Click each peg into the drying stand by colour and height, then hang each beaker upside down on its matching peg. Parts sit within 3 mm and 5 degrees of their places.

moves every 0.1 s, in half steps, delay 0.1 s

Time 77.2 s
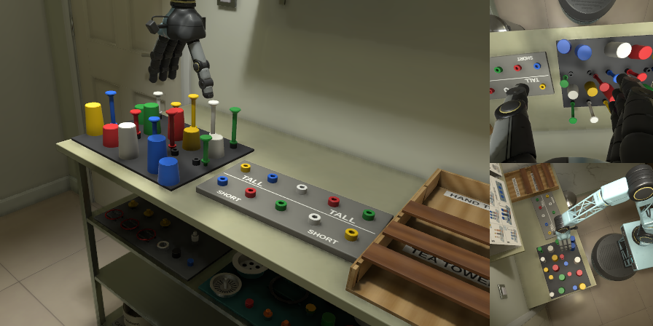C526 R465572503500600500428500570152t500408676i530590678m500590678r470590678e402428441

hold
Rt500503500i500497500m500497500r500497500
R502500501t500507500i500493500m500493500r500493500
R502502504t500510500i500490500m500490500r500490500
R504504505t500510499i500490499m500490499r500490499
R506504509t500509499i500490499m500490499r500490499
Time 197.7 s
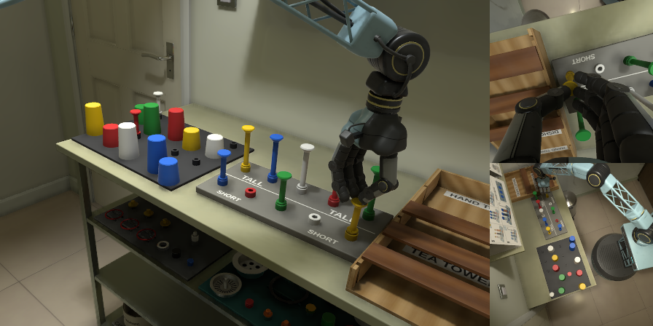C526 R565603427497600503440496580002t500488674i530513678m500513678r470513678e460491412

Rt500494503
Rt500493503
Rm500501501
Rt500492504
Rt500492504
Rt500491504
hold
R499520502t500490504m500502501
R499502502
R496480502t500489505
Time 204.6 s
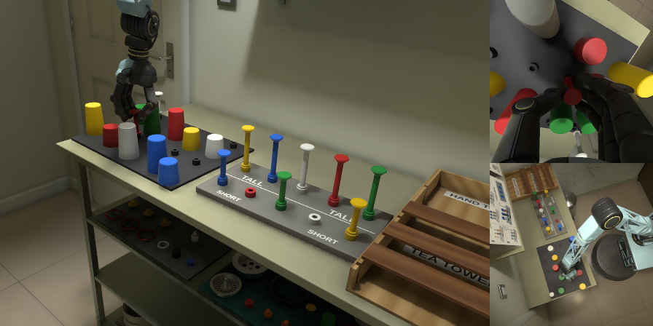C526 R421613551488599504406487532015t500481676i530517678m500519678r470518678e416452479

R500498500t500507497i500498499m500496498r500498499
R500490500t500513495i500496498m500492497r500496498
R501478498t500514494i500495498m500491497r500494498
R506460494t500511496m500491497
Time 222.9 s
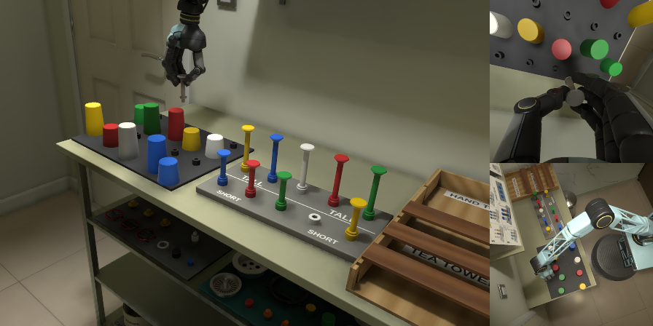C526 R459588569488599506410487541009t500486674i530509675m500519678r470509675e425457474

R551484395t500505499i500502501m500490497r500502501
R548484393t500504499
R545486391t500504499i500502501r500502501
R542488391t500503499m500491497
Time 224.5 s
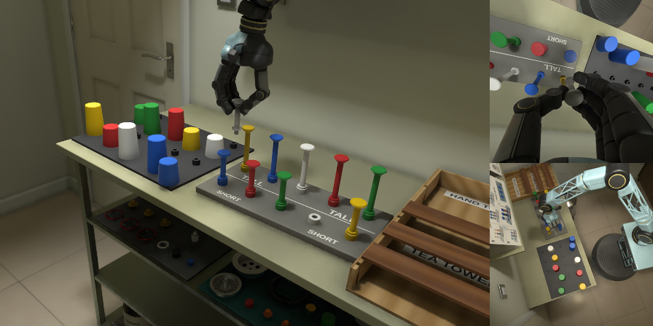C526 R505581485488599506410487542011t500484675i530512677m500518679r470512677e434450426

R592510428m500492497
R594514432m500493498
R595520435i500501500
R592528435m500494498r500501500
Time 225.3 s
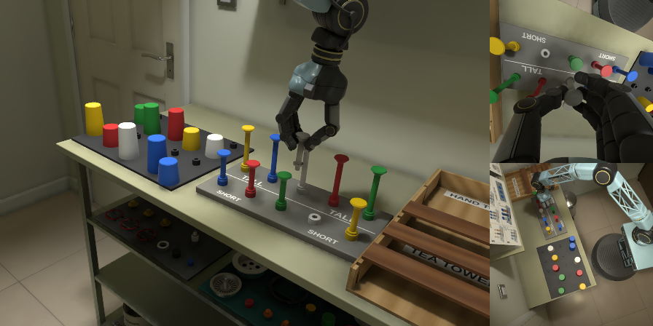C526 R541591456487599506410486542011t500483676i530513677m500518678r470513677e452475415

R528556427t500506498m500492498
R515546440i500498500r500498500
R504532460m500492497
R501518477t500504499
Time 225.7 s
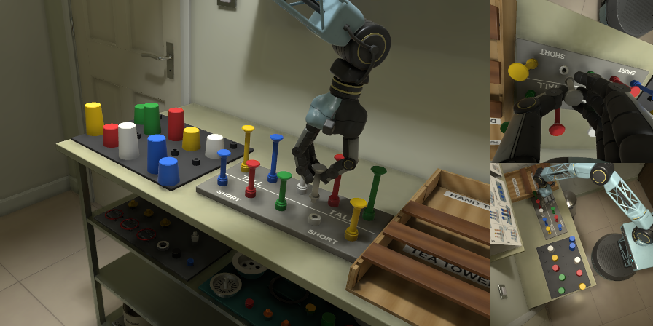C526 R547602442488599506410487542011t500484676i530512677m500518679r470512677e456482409

R499508490t500503499i500501500m500493498r500501500
Rt500502499m500494498
Rt500501499i500502500r500502500
Rt500501500m500495499
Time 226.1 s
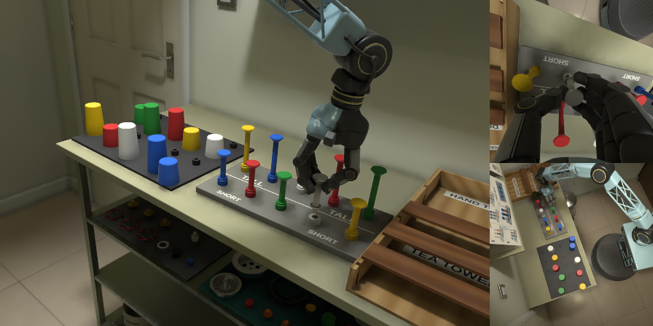C526 R547604440488599506410487542011t500483676i530512677m500518679r470512677e456482409

Rt500503499m500493498
Rt500506498i500499500m500492498r500499500
Rt500508497i500498499m500492497r500498499
hold
Rt500506498
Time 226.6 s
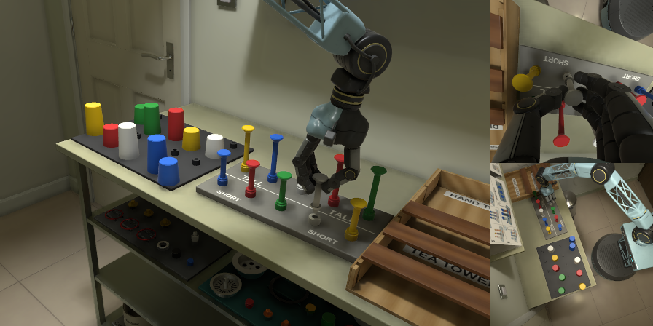C526 R547604440488599505410487542010t500484675i530512677m500518679r470512677e456482409

hold
R500500500m500491497
R500506500
R503512499501500498500
R501516498
R500514500
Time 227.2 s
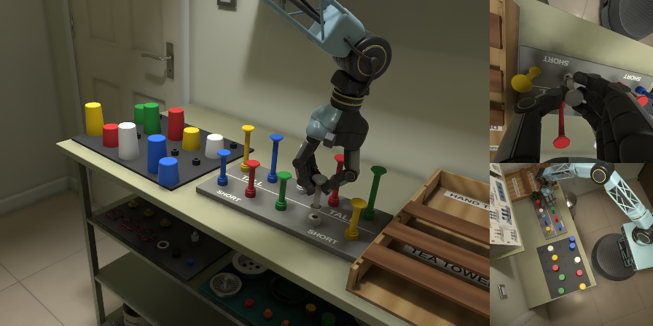C526 R547605440489599506410488542010t500484675i530512676m500518679r470512676e456483409

R500510500
R500506500
R500504500
hold
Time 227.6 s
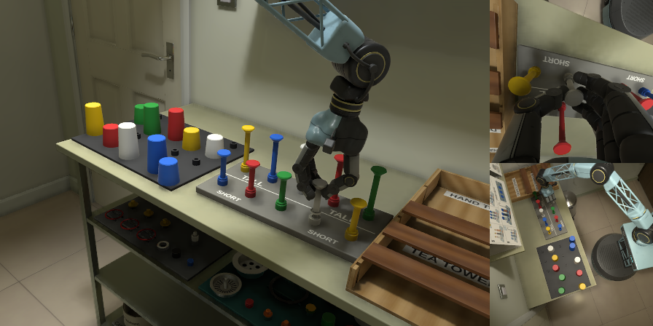C526 R547608440489599506410488542010t500484675i530512676m500518679r470512676e457484409

hold
R501502498502500501500t500510496i500497499m500488496r500497499
R504504498502500504500t500516493i500494498m500485494r500494498
R504510498502500504500i500494498r500494498
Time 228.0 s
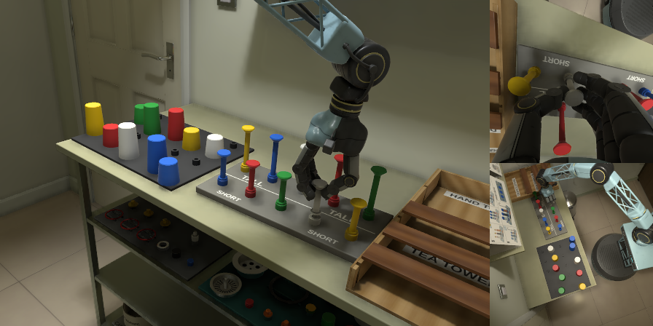C526 R547608439489599507410487542009t500485675i530510676m500518678r470510676e457485408

R503514499t500514494m500484494
R501516498501500503500t500512495m500482494
R500518500
R500520500500500500500
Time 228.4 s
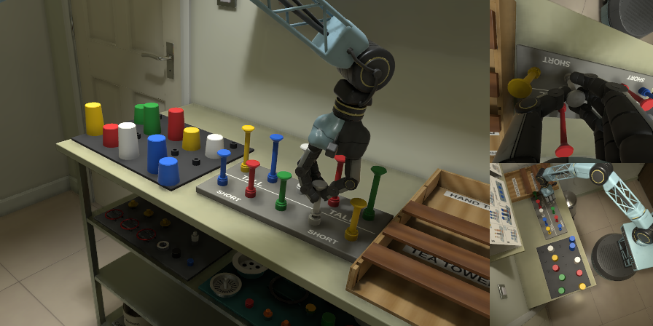C526 R548609439486599508410484542007t500488674i530506674m500519678r470506674e458488408

R500516500
hold
hold
hold
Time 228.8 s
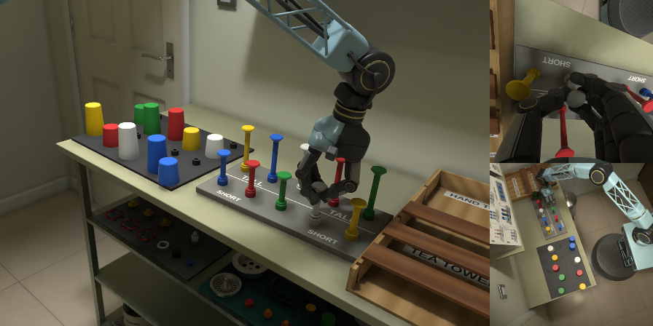C526 R548610439487599508410485542007t500489673i530506674m500519678r470506674e458488408

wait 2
R500508500t500505498m500490497
R500502500t500499500m500499500
R499502502i500501500m500500501r500501500
Rm500501500
Rt500499500i500502500r500502500
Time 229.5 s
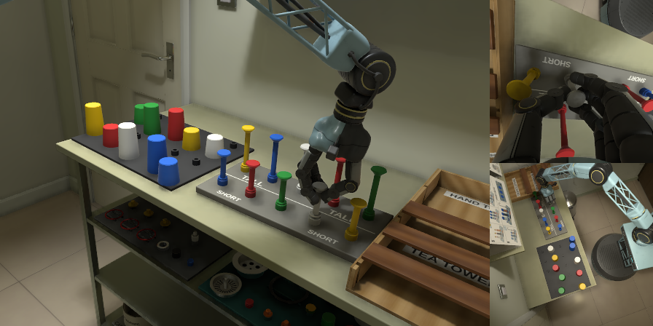C526 R548610439487599508410485542010t500487674i530506674m500521679r470506674e458487408

Ri500502500r500502500
R500500500t500494500i500506500m500504499r500506500
Rt500488501i500512502m500507499r500512502
Rt500489502i500512503m500506500r500512503
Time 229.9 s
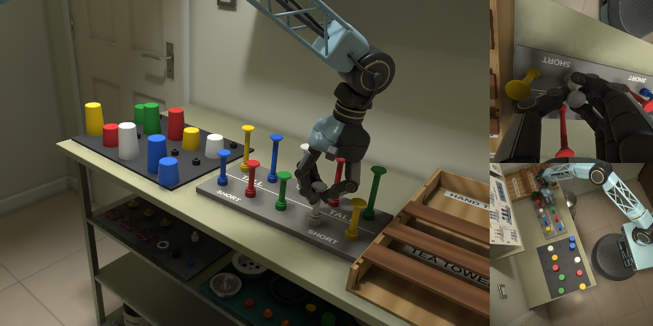C526 R548610439487599507410485542015t500484674i530510674m500523678r470510674e458487408

Ri500510503m500502500r500510503
R497498501t500496501i500507502r500507502
R495488504t500494501i500508501m500502500r500508501
R491478506t500491500i500510500m500506500r500510500
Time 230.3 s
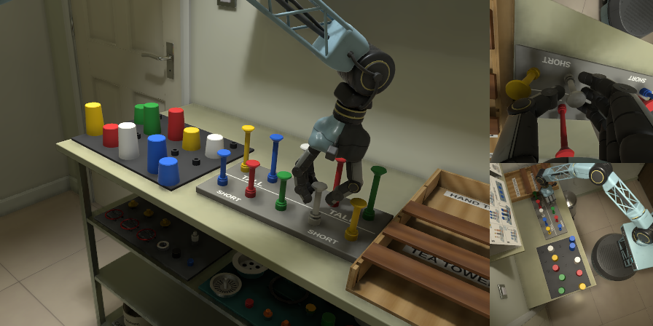C526 R548610439487599507410485542028t500476675i530521677m500527678r470521677e458487408

R491476506t500492500i500508500r500508500
R495480504m500503500
R500480500m500499500
R500474500t500502500i500499500r500499500
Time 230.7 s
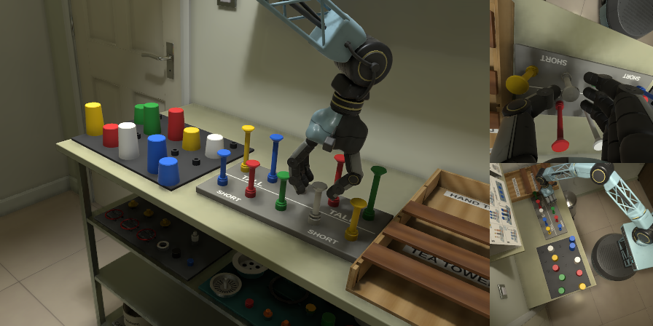C526 R547606440487599507410485542041t500468676i530531678m500533678r470531678e457484408

R500472500499500497500t500506500i500495500m500495500r500495500
R499474502497500493500t500509500i500491500m500492500r500491500
R497482501495500492500t500511500i500489500m500490500r500489500
R497490501495500492500t500511500i500489500m500489500r500489500
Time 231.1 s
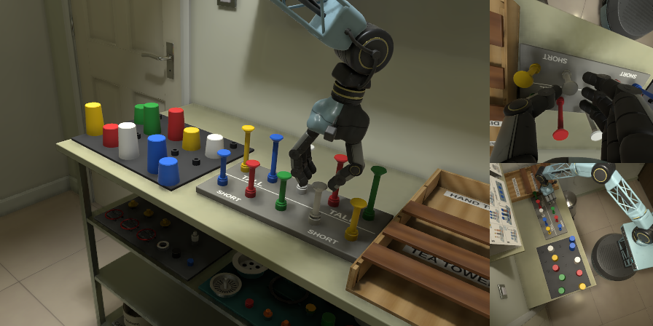C526 R547600440490599506410488542029t500473676i530525678m500526678r470525678e454478409

R497496501497500491500t500510500i500490500m500489500r500490500
R499500502497500491500t500503499i500499499m500498499r500499499
Rt500500501i500499500m500499500r500499500
R500502500t500502500i500498500m500498500r500498500
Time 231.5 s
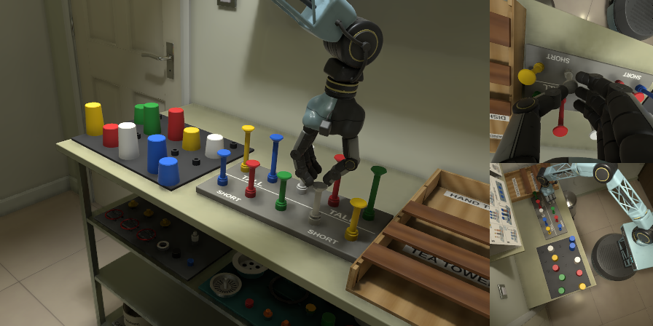C526 R547599440495600504409494542010t500482675i530516678m500516678r470516678e452475410

R501504498t500503499i500499500m500498500r500499500
R500504500t500509497i500496499m500495499r500496499
R499504502t500501500i500498500m500498500r500498500
R499508502t500501500i500499500m500499500r500499500
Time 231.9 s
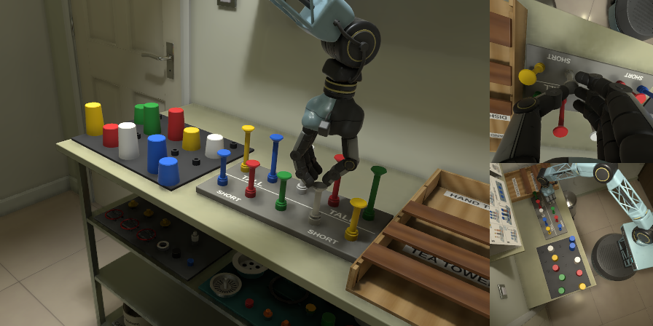C526 R547600440496600504409495542004t500486674i530514677m500514677r470514677e452475410

R498512499t500506498i500497499m500497499r500497499
R498516499t500498501i500501500m500501500r500501500
R498520499t500502500i500498500m500498500r500498500
R498524499t500504499i500496499m500496499r500496499
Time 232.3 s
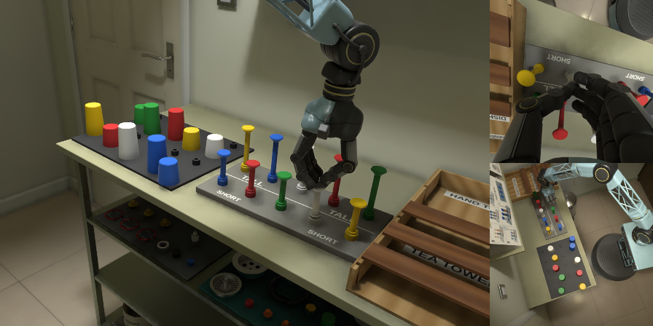C526 R547601440496600503409495542000t500490673i530513677m500513677r470513677e452476410

R499526502t500505499
R499528502t500501500i500498499m500496499r500498499
Rt500498501m500498500
R498524499t500496503i500502501r500502501
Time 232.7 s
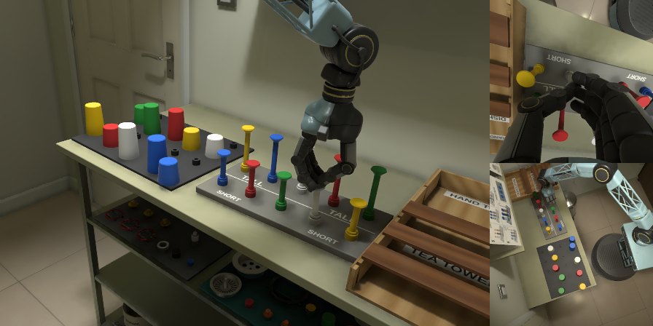C526 R547602440496600503409495542000t500494671i530509676m500512676r470509676e453476410

Rm500499501
Rt500497502
hold
Rt500496502m500500501
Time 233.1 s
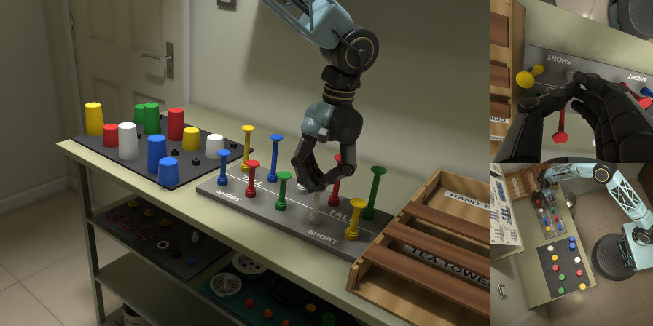C526 R547603440496600503409495542000t500492672i530511677m500511676r470511677e453477410

Rt500495503i500501501
Rm500501501r500501500
R497514501
R497500501
R497480501t500495503
R495456504r500501501
R488438511t500495502i500501500m500501501r500502501
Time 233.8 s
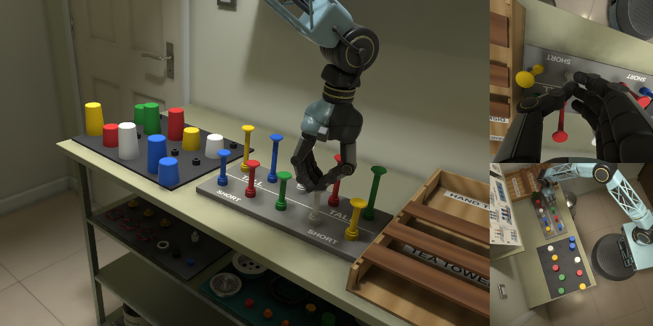C526 R547601440496600503409495542001t500488674i530512678m500512677r470512677e451474410

R470438531500504500500
R455444552500510500500t500496501i500503500m500502501r500502500
R438452570499516502500t500494500i500506500m500505500r500505500
R428462578499522502500t500492500i500509500m500508500r500508500
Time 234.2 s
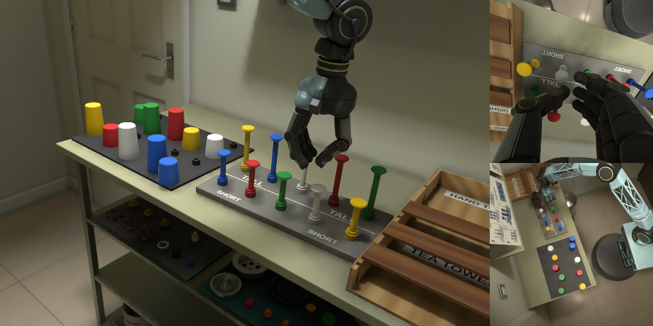C526 R540588448497600504412495546006t500484676i530514678m500514678r470514678e444463414

R422476583499526502500t500489500i500510500m500511500r500511500
R421484585500528500500t500488500i500511500m500512500r500511500
R421494585500532500500t500488500i500511500m500512500r500512500
R423504586499534502500t500488500i500512500m500511500r500512500
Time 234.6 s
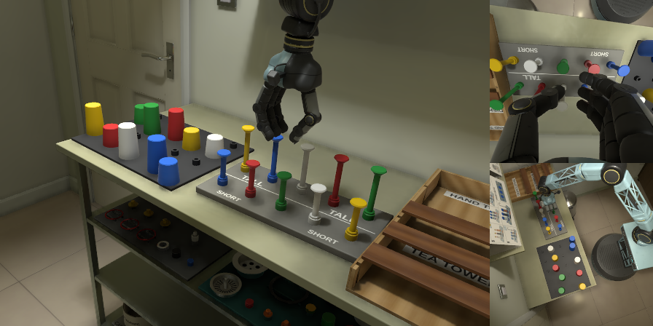C526 R524584465497600504422496562030t500472676i530526678m500526678r470526678e435452424

R423514586501534503500t500488500i500512500m500511500r500512500
R425522587502534501500t500491500m500508500
R426526585500534500500m500505500
R427530586499532502500
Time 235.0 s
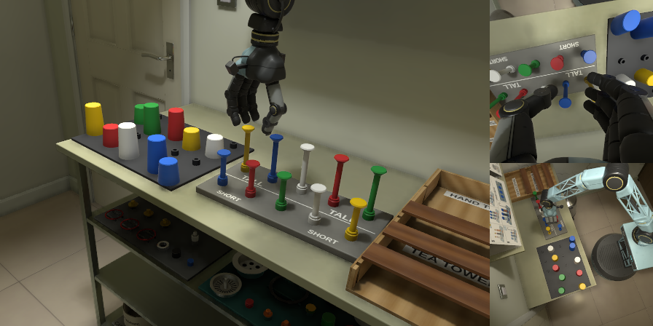C526 R510586480498600504437495578052t500461676i530538678m500537678r470538678e431448432

R434534588501532503500
R441538588502530501500
R447544592500528500500
R455552595500526500500
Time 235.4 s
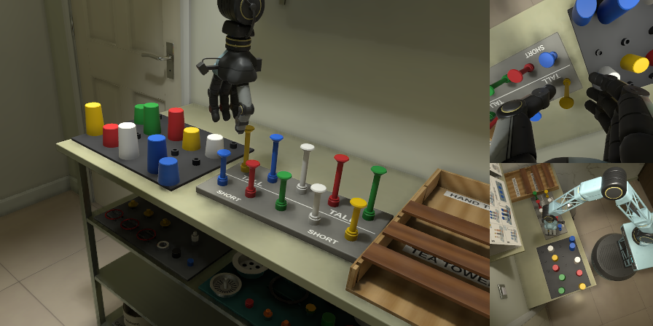C526 R495594501498600505459495591057t500459676i530539678m500539678r470539678e427448449

R467556595500522500500
R477556587500520500500
R483548577500514500500
R488538563501510498500
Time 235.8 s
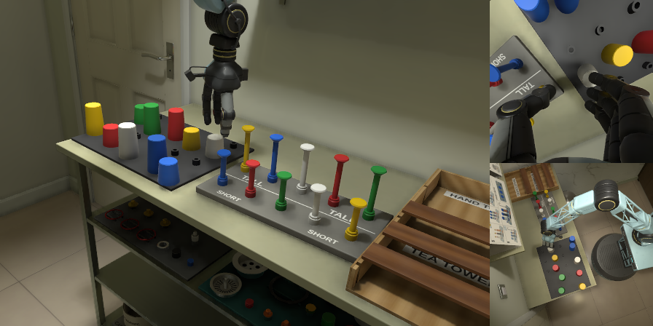C526 R488606520498600504475496597057t500459676i530539678m500539678r470539678e429455464

R491524544
R493516526
R497508512
R500502504502500501500
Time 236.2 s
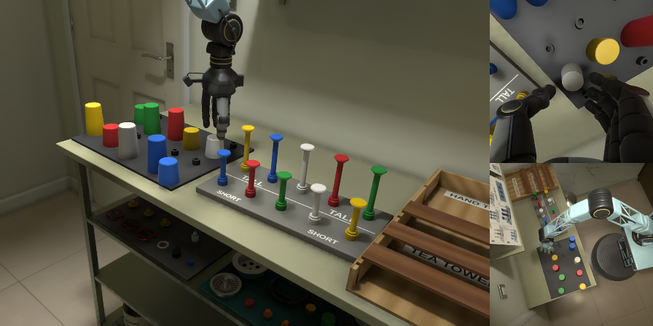C526 R487611528499600504478495597057t500459676i530539678m500539678r470539678e429458469

hold
hold
hold
hold
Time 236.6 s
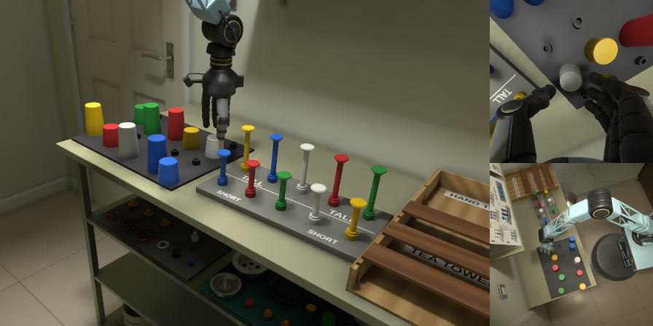C526 R487611528499600505478495597057t500459676i530539678m500539678r470539678e430458469

hold
R500508500
R500520500
R500534500
R500540500t500502500i500498500m500498500r500499500
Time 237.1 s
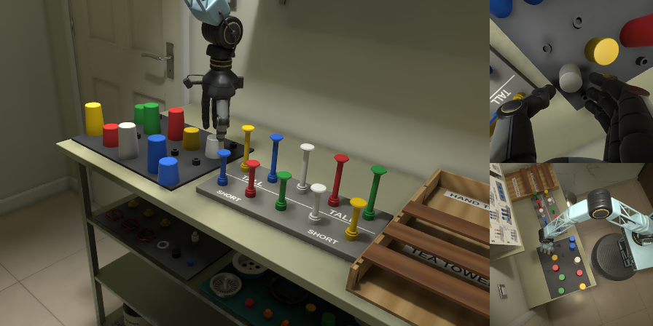C526 R487613528499600505478495597057t500459676i530539678m500539678r470539678e431461470

R500532500t500505500i500495500m500494500r500495500
R500518500t500505500i500492500m500495500r500492500
Rt500505500i500495500m500495500r500495500
R500502500t500505500i500495500m500495500r500495500
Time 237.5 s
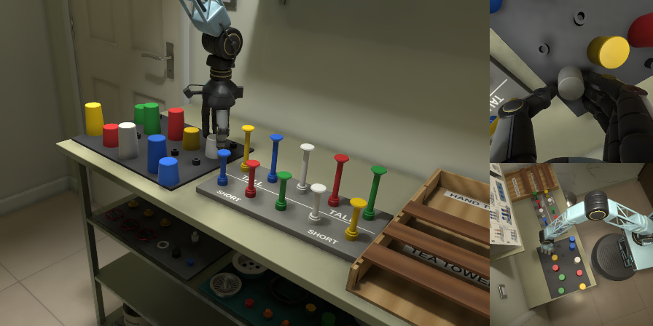C526 R487619528499600505478495597048t500462676i530534678m500534678r470534678e433463471

Rt500505500i500496500m500495500r500496500
Rt500503499i500499500m500499499r500499500
Rt500508498i500497499m500496499r500498499
Rt500513496i500495499m500493498r500495499
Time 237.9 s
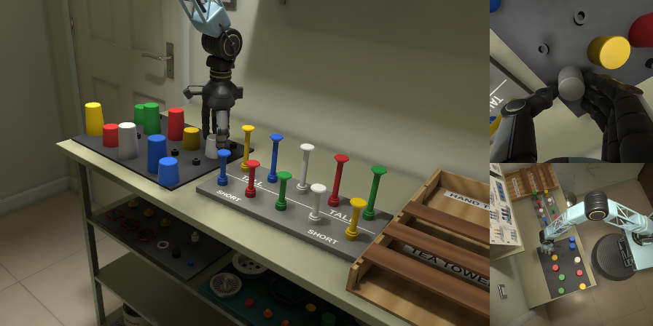C526 R487619528499600505478495597043t500466676i530530678m500533678r470530678e433463471

R500498500t500514496i500494499m500491498r500494499
R500490500t500514496i500493498m500487497r500494499
R499478497m500486497
R502456494i500493498r500497499
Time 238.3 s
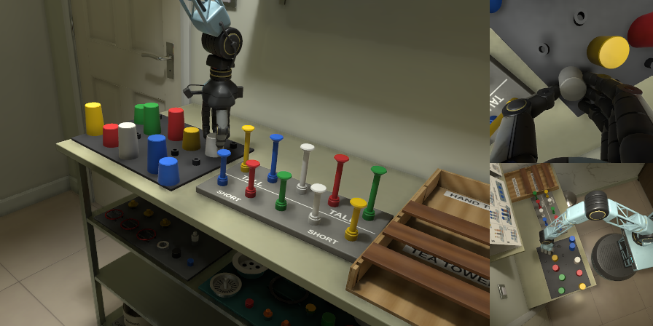C526 R487618528499600505478495597040t500469675i530528677m500533678r470524677e432463471

R506436487t500508498i500496499m500489498r500501500
R512418477t500507499
R518408464r500502501
R526404452
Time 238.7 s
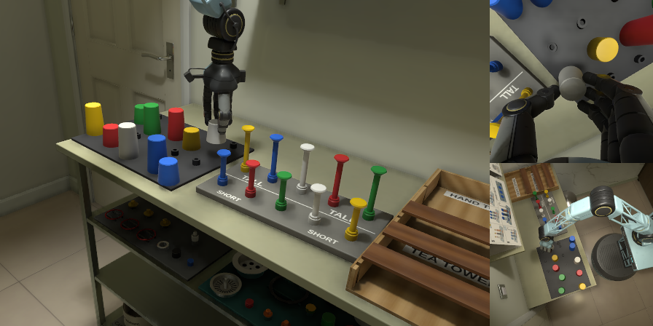C526 R489602524499600505478495597041t500468676i530528677m500533678r470524676e427453463

R530408446t500509498
R537416438499498502500t500510497r500499500
R543426433m500489498
R552440424
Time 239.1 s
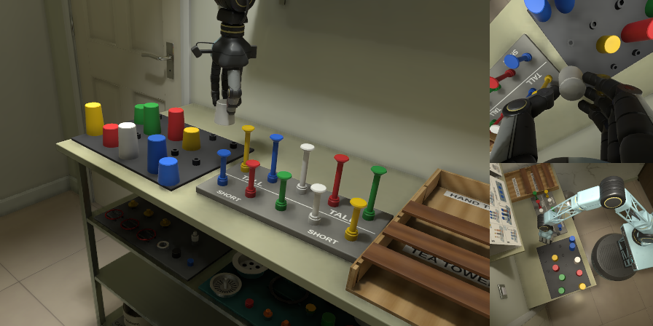C526 R496584512499600505477495597041t500468676i530528677m500533678r470525677e423445452

R558456418500498500500t500509498m500489498
R561476413t500507498i500497500m500490498r500501500
R564490413498498499500t500505499i500498500m500491498r500502500
R566502412497498501500
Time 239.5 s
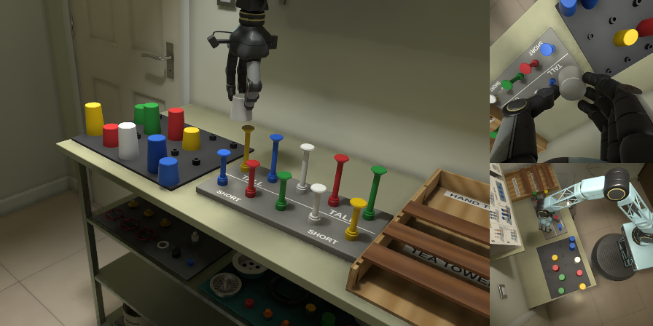C526 R509577494499600505475495597041t500468676i530528678m500533679r470525677e425445443

R566510412499496502500t500505499
R566514412
R566516412501498498500e532526468
R565518414499498497500e534530470
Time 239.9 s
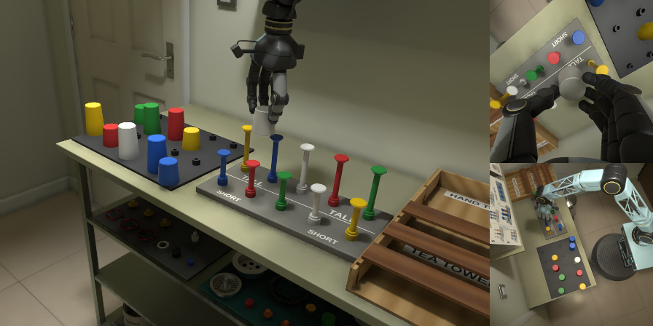C526 R523580476498600505473494596041t500468676i530528678m500533679r470526677e433450435

R565520414498498499500e536534466
R566524412498498499500
R565524414500498500500
R563526417
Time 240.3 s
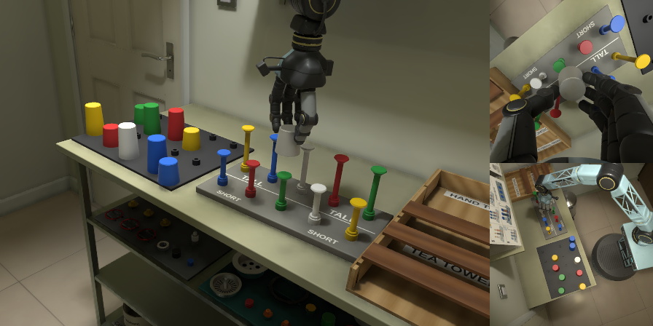C526 R536585458498600505472495596041t500468676i530528678m500533679r470526677e441458427

R558526421
R551524433499498497500
R539518447
R524512466
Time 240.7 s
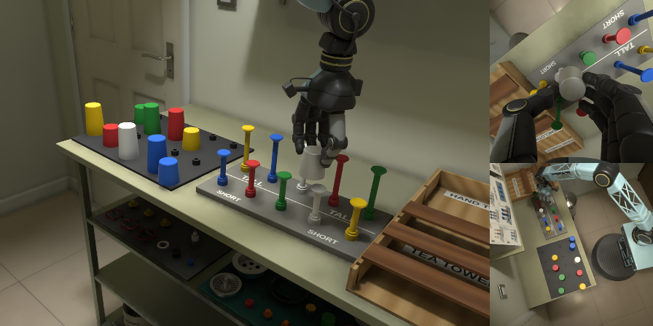C526 R547589444498600505471495595041t500468676i530528678m500533679r470526677e447466421

R516508479
R508502491
hold
hold
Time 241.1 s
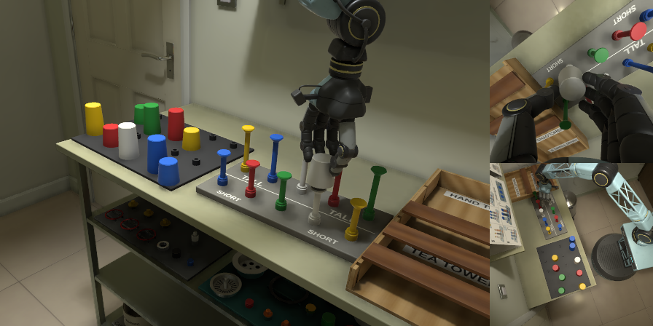C526 R549590441499600505471495596041t500468676i530528678m500533679r470526677e449468420

hold
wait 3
R500510500502500501500
R501520498504500500500
R501536498
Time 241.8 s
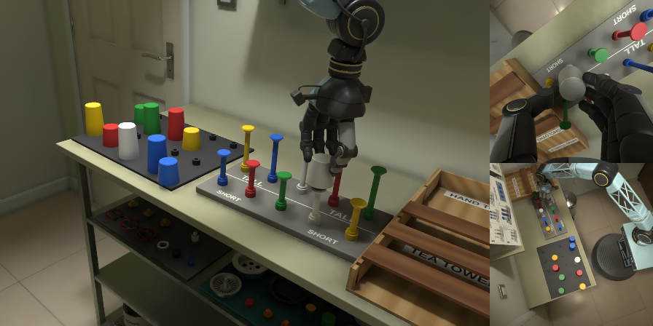C526 R549591441499600505471495595041t500468676i530528678m500533679r470526677e449469420

R500546500
R499552502
R500550500
R498540499
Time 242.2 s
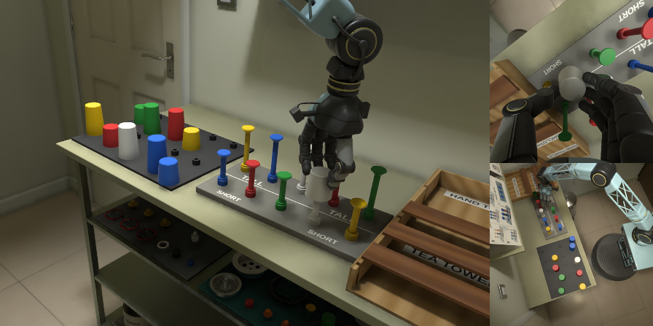C526 R549601441498600507471493595041t500468676i530528678m500533679r470526677e452474418

R500528500t500504499m500493498
R499518502t500501500i500499500m500498500
R500514500t500499500i500501500m500501500
Rr500501500
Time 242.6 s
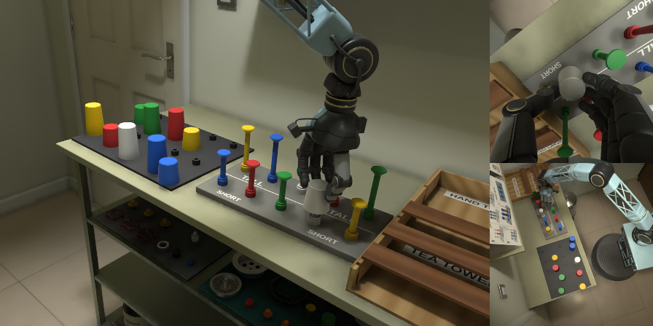C526 R549607441499600507471493595042t500467676i530528678m500533679r470526677e454477419

Rt500499500i500501500m500501500r500502500
Rt500499500i500502500m500501500r500502500
Rt500497500i500504500m500503500r500504500
Rt500492500i500509500m500507500r500508501
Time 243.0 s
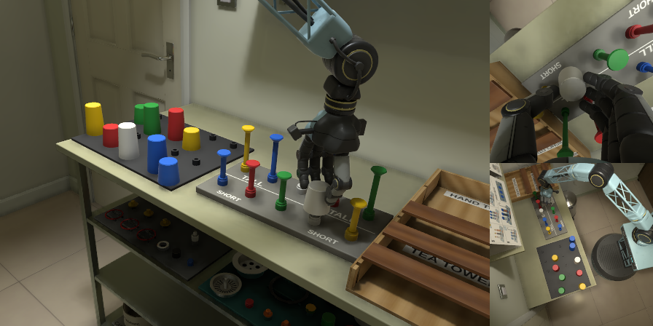C526 R549608441499600507471493595046t500465676i530530678m500535679r470529677e454477419

Rt500492500i500509500r500510501
Rt500495500m500503500
Rr500505500
R500496500
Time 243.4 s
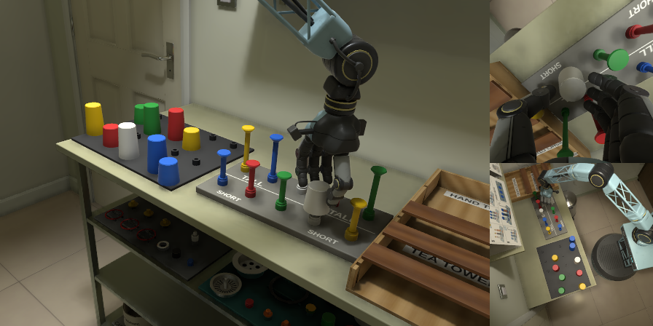C526 R549608441499600507471493595058t500459676i530539678m500540679r470538678e454477419

R500488500
R499474502m500499499
R493456503
R480444509
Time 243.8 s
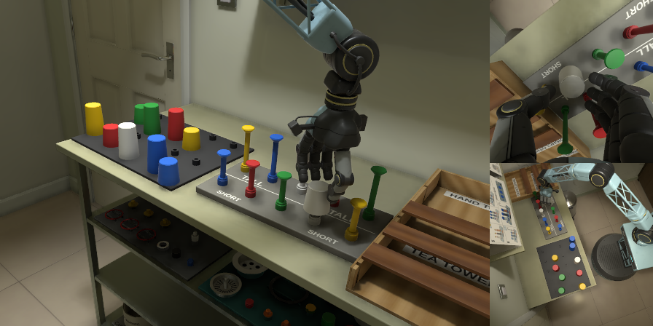C526 R549603441499600507471493595057t500459676i530539678m500539678r470539678e452474419

R456442519500506500500
R432448532500512500500
R412458541500518500500
R400468545499524502500
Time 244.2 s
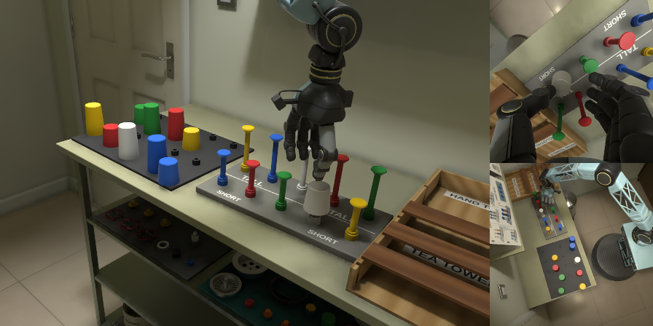C526 R539593446500600507476493597057t500459676i530539678m500539678r470539678e445464420

R394482546499530502500
R395492549501532503500
R394504546501532503500
R394512546499534502500
